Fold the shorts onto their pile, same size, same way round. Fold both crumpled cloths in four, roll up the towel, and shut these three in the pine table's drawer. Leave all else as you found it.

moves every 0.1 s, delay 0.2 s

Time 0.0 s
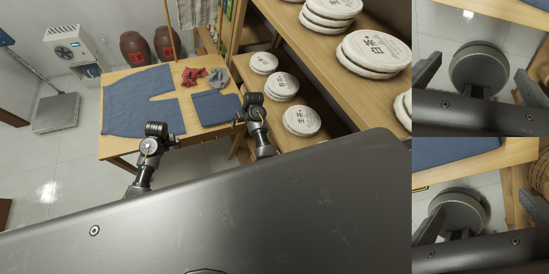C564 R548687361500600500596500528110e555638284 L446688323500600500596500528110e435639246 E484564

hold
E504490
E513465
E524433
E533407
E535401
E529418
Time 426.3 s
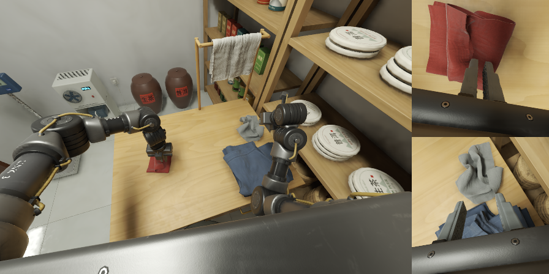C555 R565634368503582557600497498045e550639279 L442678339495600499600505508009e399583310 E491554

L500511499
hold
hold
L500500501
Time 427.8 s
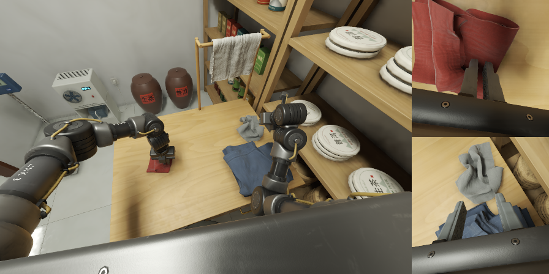C555 R565634368503582557600497498045e550639279 L443685339496600499600505508009e402587309 E491554

L500502500
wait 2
L499501500500500500507
L498501499
L496501499500500500515
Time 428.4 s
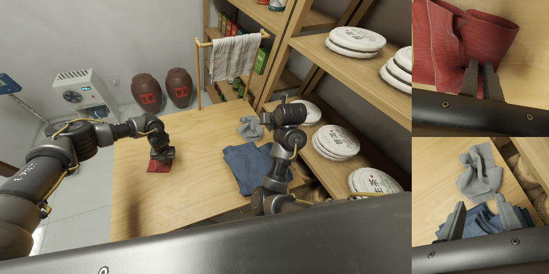C554 R565634368503582557600497498045e550639279 L443685340495600499600505508009e403588309 E491554

L495501499
L495501500500500500508
L495501499
L495502499500500500508
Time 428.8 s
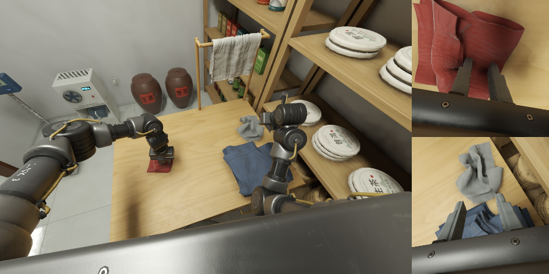C555 R565634368503582557600497498045e550639279 L441685339495600500600505508031e401588309 E491554

L494501499
L495502499500500500507
L494501499
L495502500500500500508
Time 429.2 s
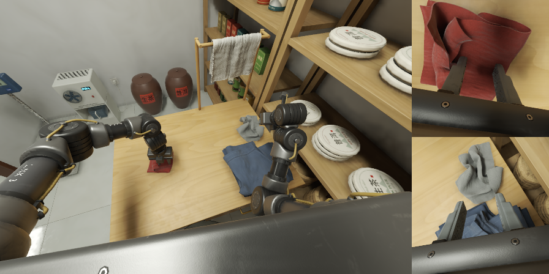C555 R565634368503582557600497498045e550639279 L440685339496600500600504508046e400587308 E491554

L494502500
L495501500500500500508
L494501499
L495502499500500500507
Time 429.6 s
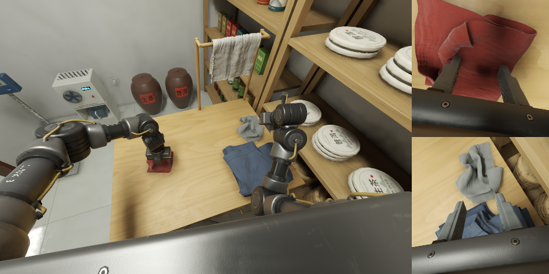C554 R565634368503582557600497498045e550639279 L438685339496600500600504508062e398587308 E491554

L494502499
L494502499500500501509
L494501499
L494501500499500501508
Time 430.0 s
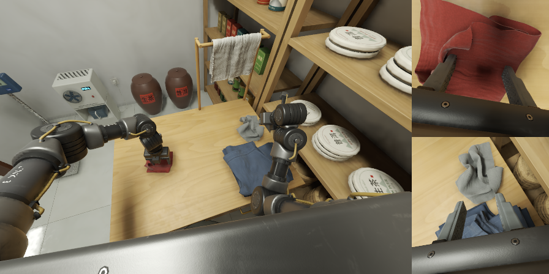C555 R565634368503582557600497498045e550639279 L436685339497600500600503508076e396587307 E491554

L494502500
L495501500500500500508
L495501499
L495500499500500500508
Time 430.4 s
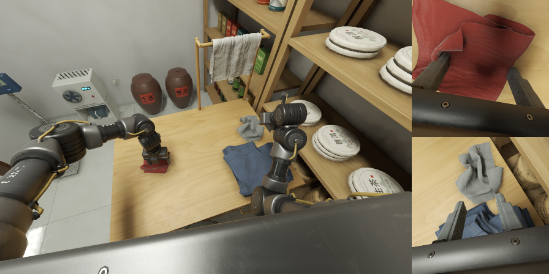C555 R565634368503582557600497498045e550639279 L434685339496600499600504508093e395587307 E491554

L494500499
L495501500
hold
L498502500
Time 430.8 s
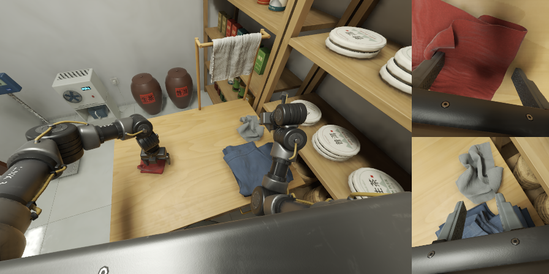C555 R565634368503582557600497498045e550639279 L432686338496600499600504508102e394587306 E491554

hold
L499502500
hold
hold
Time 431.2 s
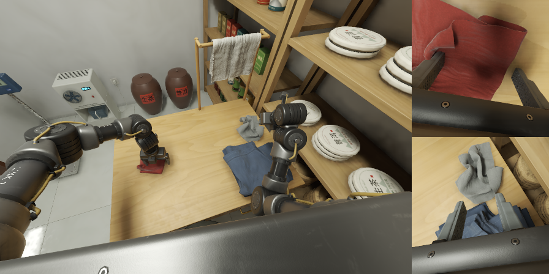C554 R565634368503582557600497498045e550639279 L431686339496600499600504508102e393587306 E491554

L499498500
L497494499
L496487499
L495481498501500501491
L494475498501500500500
L493471495500501499479
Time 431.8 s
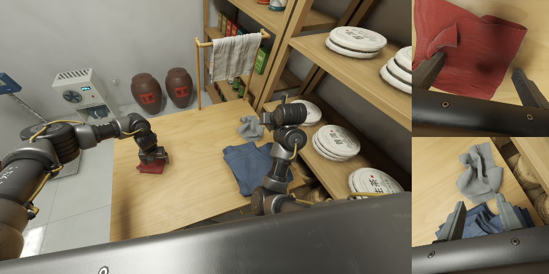C555 R565634368503582557600497498045e550639279 L430682338496600500600504508102e391585305 E491554

L493469493500500498500e481478498
L493470491500500498492e481472499
L494474489500500498500e483476498
L496478490500500498497e486482497
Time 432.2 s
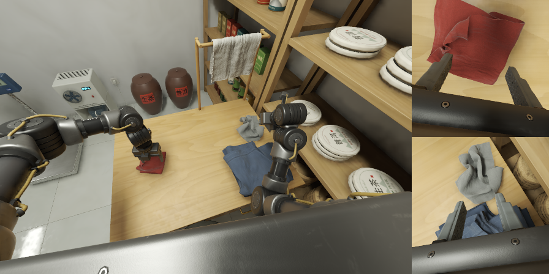C555 R565634368503582557600497498045e550639279 L428672336497600500600503508075e386580305 E491554

L497483492e489487497
L497488494e493488499
hold
hold
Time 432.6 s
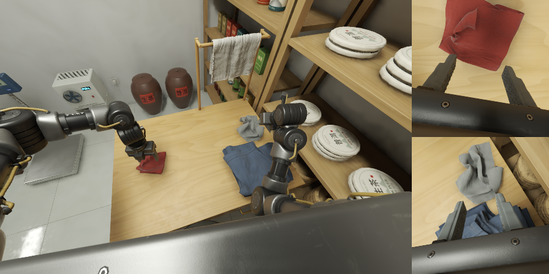C555 R565634368503582557600497498045e550639279 L426664333499600501600501508070e380572304 E491554

hold
L500500501499502500497
L500501503500504500490
L500502505500507501500
L500504506500510501484
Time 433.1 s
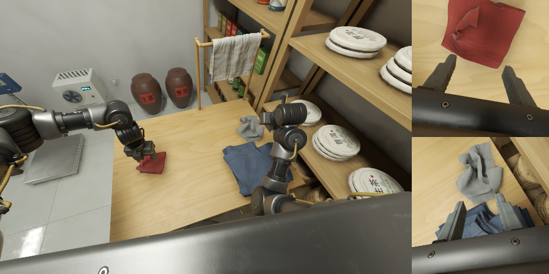C555 R565634368503582557600497498045e550639279 L426663332499600500600501507070e379570304 E491554

L499506508500514501500
L498508509500516502490
L499511509501517502500
L499513508501517502490
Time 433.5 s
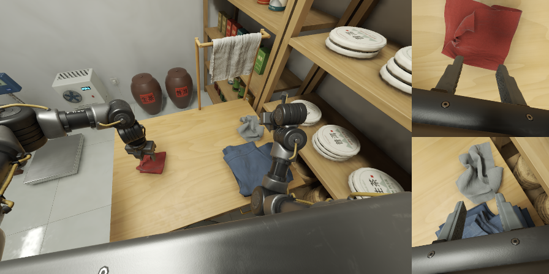C555 R565634368503582557600497498045e550639279 L426664335498600500600502495050e381570305 E491554

L499515507501517502500
L499516506500517502491
L499517505500517502500
L500517504501516502493e509504504
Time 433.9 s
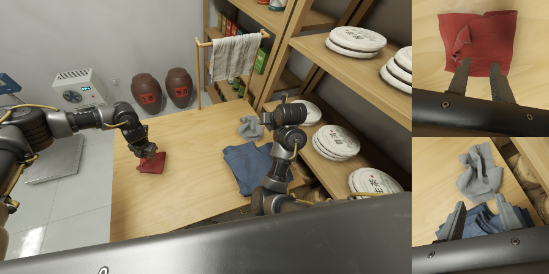C555 R565634368503582557600497498045e550639279 L425669338496600502596505473030e384572306 E491554

L499519502501515502500
L500519501501512502500
L500520500500508501500
L500519500
